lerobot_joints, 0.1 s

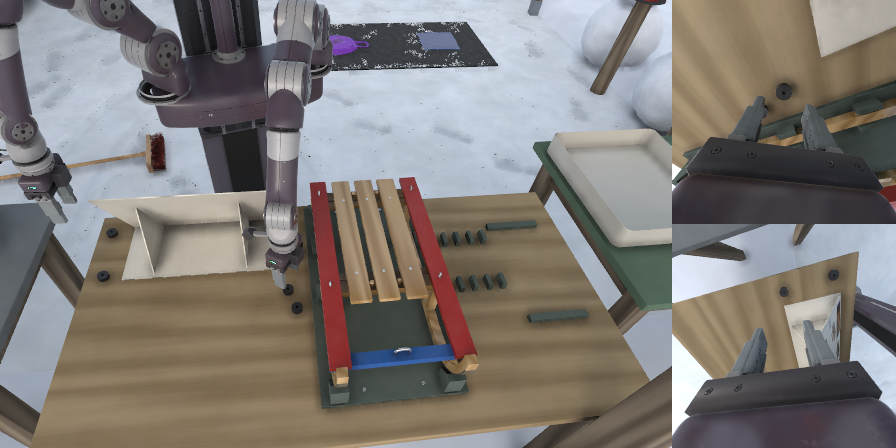R joints 55 34 7 121 0 18 -127, 256 -468 274, 0 0 -100, -95 32 0, 52. L joints -27 64 37 48 -1 31 69, 472 -20 84, 0 1 -100, -67 75 1, 53. Torso joints 854. Base. Camera 1109 -171 994, -61 27 -74, 37 93 3
{"right_j1.pos": 55.1, "right_j2.pos": 34.1, "right_j3.pos": 7.0, "right_j4.pos": 120.7, "right_j5.pos": 0.5, "right_j6.pos": 17.8, "right_j7.pos": -127.1, "right_grip.pos": 55, "left_j1.pos": -27.0, "left_j2.pos": 63.9, "left_j3.pos": 37.0, "left_j4.pos": 48.1, "left_j5.pos": -0.6, "left_j6.pos": 31.2, "left_j7.pos": 69.4, "left_grip.pos": 57, "t1.pos": 853.5, "forward.pos": 0.0, "left.pos": 0.0, "turn_left.pos": 0.0}

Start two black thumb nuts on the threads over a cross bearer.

{"right_j1.pos": 55.7, "right_j2.pos": 41.1, "right_j3.pos": 9.9, "right_j4.pos": 116.9, "right_j5.pos": 1.1, "right_j6.pos": 11.9, "right_j7.pos": -137.3, "right_grip.pos": 55, "left_j1.pos": -26.9, "left_j2.pos": 70.1, "left_j3.pos": 35.4, "left_j4.pos": 44.3, "left_j5.pos": -0.6, "left_j6.pos": 29.9, "left_j7.pos": 68.9, "left_grip.pos": 57, "t1.pos": 853.6, "forward.pos": 0.1, "left.pos": 0.2, "turn_left.pos": 0.0}
